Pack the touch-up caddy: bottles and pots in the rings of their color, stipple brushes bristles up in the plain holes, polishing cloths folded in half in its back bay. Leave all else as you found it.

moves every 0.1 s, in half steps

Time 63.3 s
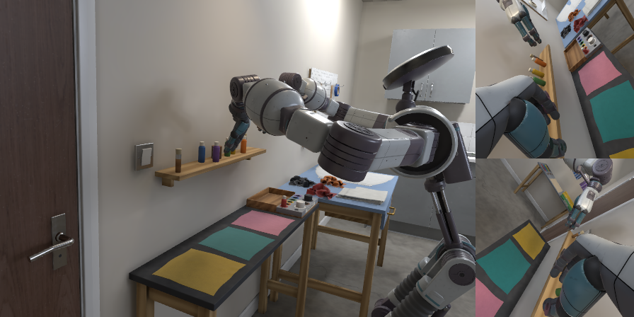C511 R534542656467593515460501408041t522527653i530588655m506588654e643526743 L496551573461592509479500402038t521472654i530413655m506413655e568531455

R444498417500498500500e422486452 L437472425499508498500
R442498416498498501500e420488446 L432478428499506498500
R442498416498496501500e424490446 L428482431499506498500
R444500417e427490442 L432484436499506498500
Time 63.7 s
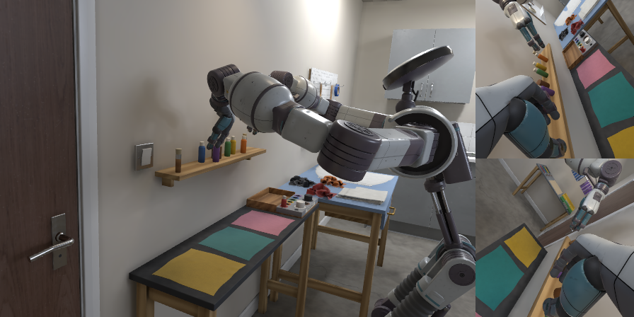C511 R522541638467593514462501408041t522527653i530588655m506588654e626523732 L482546558463592511473501404038t521472654i530413655m506413655e567531455

R444498417499498498500e429490438 L438486444499506498500
R445498416499498498500e432488436 L449488456497504500500
R446500421e436490435 L458492466497504500500
R448502427498498501500e443492437 L472496478
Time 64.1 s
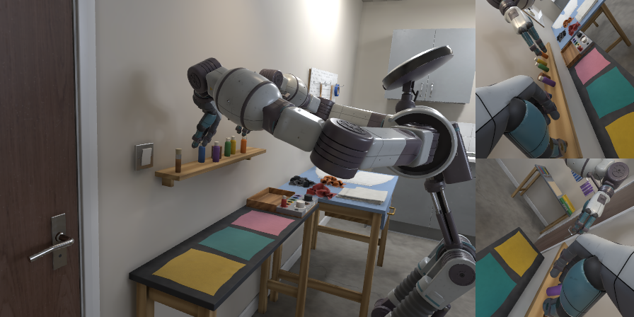C511 R511541622468594513463501407041t522527653i530588655m506588654e611521719 L472544549465593512469501405038t521472654i530413655m506413655e564530458

R445500433498496501500e448494437 L482496486
R440506447
R434510463 L498498497
R436518489
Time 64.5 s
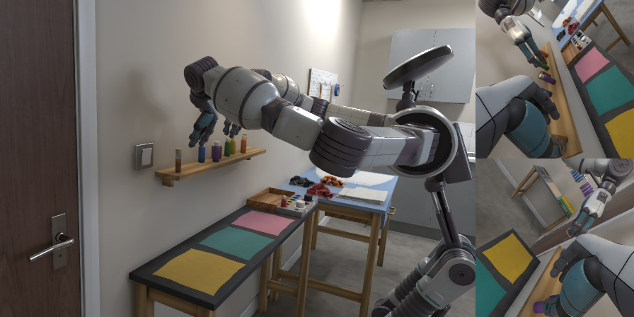C511 R498543612469594512465500407041t522527653i530588655m506588654e601521706 L470544548465593511470500405038t521472654i530413655m506413655e563530459

R439520511
R447520523
R457516523e491508487
R472510515
